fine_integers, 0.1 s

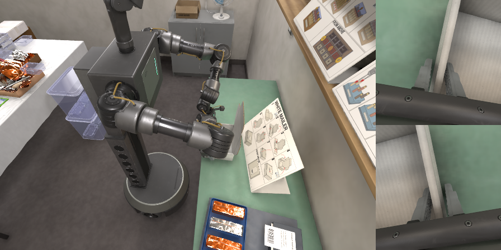R 439 -109 20, 37 -1 -93, -2 -100 0, 24. L 449 99 26, 38 -2 -93, -3 -100 1, 24. Base. Camera 399 -720 978, -10 65 -75, 99 12 -2
43942,-10943,1998,30821,-352,5947,2430,44852,9853,2591,30721,-456,6002,2376,0,0,0

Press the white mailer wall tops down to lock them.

43819,-10954,5282,30825,-351,5929,2430,44664,9765,5675,30726,-451,5992,2376,4,0,0
